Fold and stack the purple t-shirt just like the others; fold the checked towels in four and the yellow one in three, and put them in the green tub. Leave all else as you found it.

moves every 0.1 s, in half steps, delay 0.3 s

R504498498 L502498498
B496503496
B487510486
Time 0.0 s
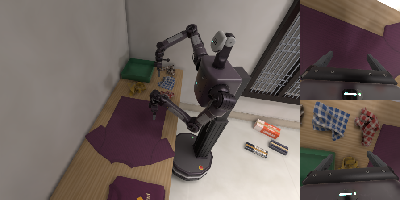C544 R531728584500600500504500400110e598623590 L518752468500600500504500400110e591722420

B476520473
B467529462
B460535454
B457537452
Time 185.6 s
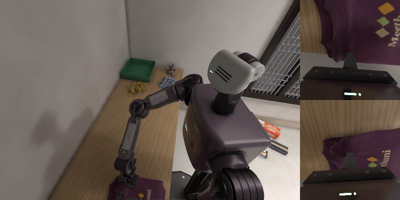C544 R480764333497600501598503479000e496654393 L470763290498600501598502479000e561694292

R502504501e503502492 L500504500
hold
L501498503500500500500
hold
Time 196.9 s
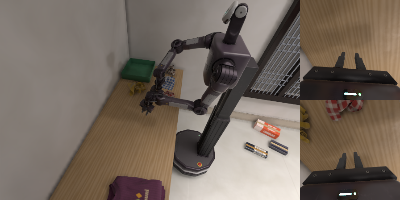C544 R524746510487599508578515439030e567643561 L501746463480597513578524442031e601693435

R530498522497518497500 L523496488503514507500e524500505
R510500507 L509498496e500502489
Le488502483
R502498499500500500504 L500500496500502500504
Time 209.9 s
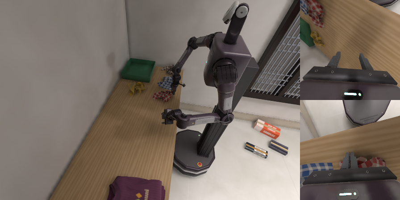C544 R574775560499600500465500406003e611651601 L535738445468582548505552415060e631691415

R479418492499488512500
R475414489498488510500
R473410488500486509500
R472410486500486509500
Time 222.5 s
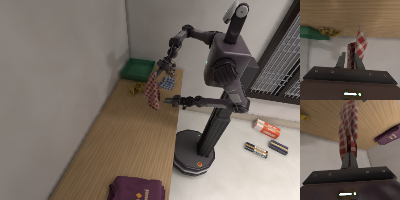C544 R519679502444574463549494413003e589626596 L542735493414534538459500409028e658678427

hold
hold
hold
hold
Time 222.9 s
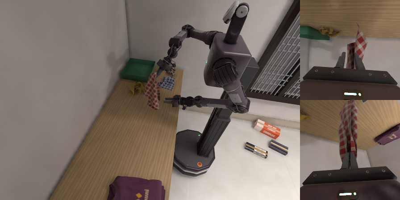C544 R519679502444574463549494413003e588626596 L542735493414534538459500409028e658678427

hold
hold
hold
hold
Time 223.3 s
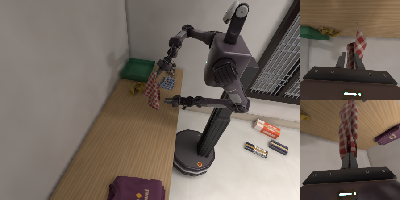C544 R519679502444574463549494413003e589626596 L542735493414534538459500409028e658678427

hold
hold
hold
hold
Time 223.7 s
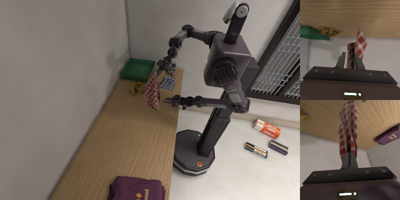C544 R519679502444574463549494413003e589626596 L542735493414534538459500409028e658678427

hold
hold
hold
hold
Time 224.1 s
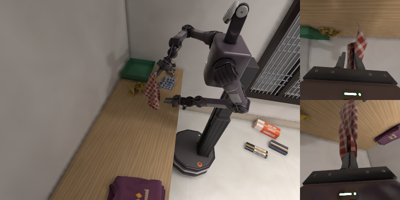C544 R519679502444574463549494413003e589626596 L542735493414534538459500409028e658678427

hold
L499500498
L498500501
L495502502
L490506507
L486508508
L484506509e478516501
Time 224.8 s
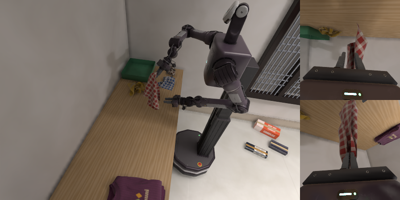C544 R519679502444574463549494413003e589626596 L542735494414534538459500409028e657678428

L484506507e475518494
L485508507e474518496
L485508507
L484508507
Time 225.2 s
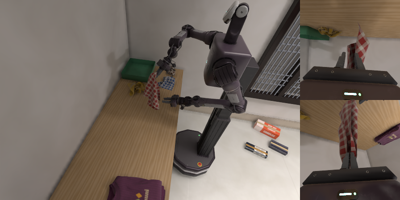C544 R519679502444574463549494413003e588626596 L538737496414534538459500409028e653682428

L482506508
L484506507
L484506507
L484506507e474514501
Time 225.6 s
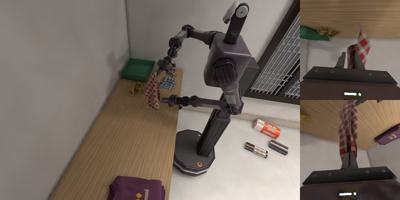C544 R519679502444574463549494413003e588626596 L534739498414534538459500409028e649684429

L485504505e473514493
L488504503e475512494
L492502501
L496502500
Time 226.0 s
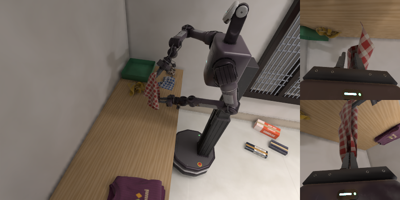C544 R519679502444574463549494413003e588626596 L530741500414534538459500409028e644687430

hold
L502498499
hold
hold
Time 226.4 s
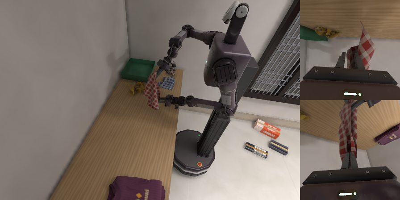C544 R519679502444574463549494413003e589626596 L528742500414534538459500409028e642688429

hold
hold
hold
hold
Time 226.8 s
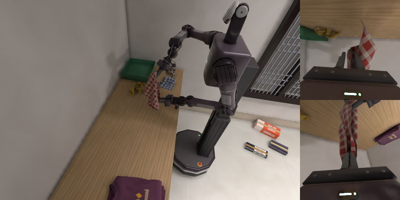C544 R519679502444574463549494413003e589626596 L528741501414534538459500409028e642688429

hold
L502498499500500500472
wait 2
L501500497
hold
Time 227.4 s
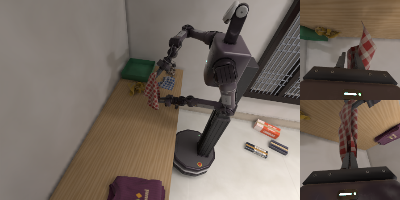C544 R519679502444574463549494413003e589626596 L528741501414534538459500409028e642688429

hold
hold
hold
hold
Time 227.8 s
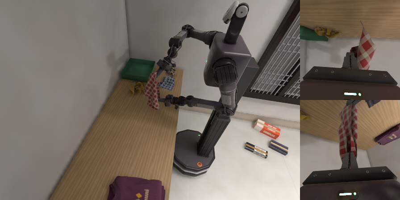C544 R519679502444574463549494413003e589626596 L528741501414534538459500409002e642688429

hold
R502500499 L506498495498500501500
R501500502503500501500 L512496492492498501500
R499498507507498501500 L518492487486496502500
R499498512510496502500 L522488481480496505500
R500500515511494504500 L529486476474496505500
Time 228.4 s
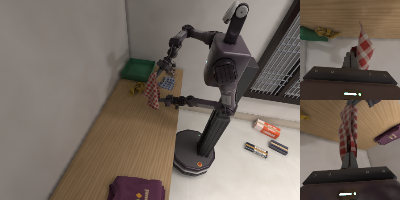C544 R519679502443574464549495413003e589626596 L529741500414535537459497409002e643687429

R499500518512494503500 L529484472470494507500
R501500517514494502500 L526482471470494507500
R501500517514494502500 L521480469470494507500
R502502514512494503500 L518478468470494507500
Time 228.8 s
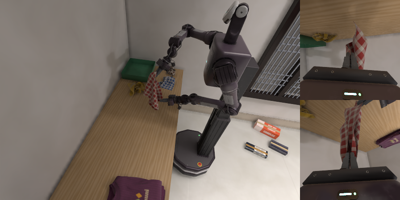C544 R519680506443576467553503415003e589625596 L535738495411538527463478410002e648684429

R504502514512494503500 L515478469470492507500e506496499
R504500514513494505500 L508476470470492507500
R504500514513494505500 L504476470469496505500
R506504513517494503500 L499476470473504499500
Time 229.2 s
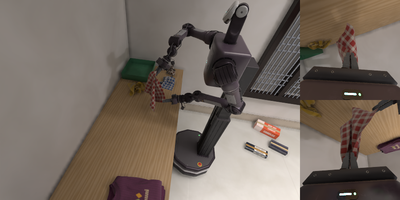C544 R519680510443577472557512418003e589623596 L539734489409538514469456416002e652682428

R508506512520492504500 L497476469476512495500
R509510509522490505500e490488493 L492474467477516493500
R513512509522490505500 L489472466478518490500
R516516510520490506500 L488470464477518488500
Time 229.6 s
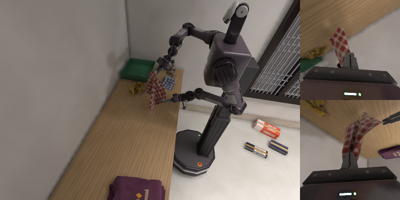C544 R520681513442578479560524424003e589622596 L538729483409540509466439428002e653682424

R518520510520490506500 L488468464477518488500
R518522512522490505500 L488468464478518490500
R519522509522490505500 L485468463478520490500
R518524505521490504500 L484470464477520488500
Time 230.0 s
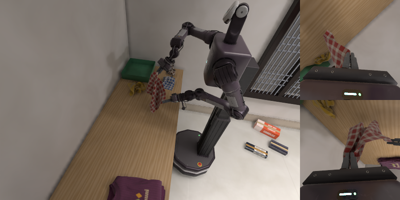C544 R522685516440579487564538434003e587621595 L536722475414550513452432445002e651682416

R516524502521490504500 L484470465477518488500
R518524501522490505500 L484470470479518492500
R517522499525490506500 L483472472478520495500
R517524499527490506500 L481474473476520495500
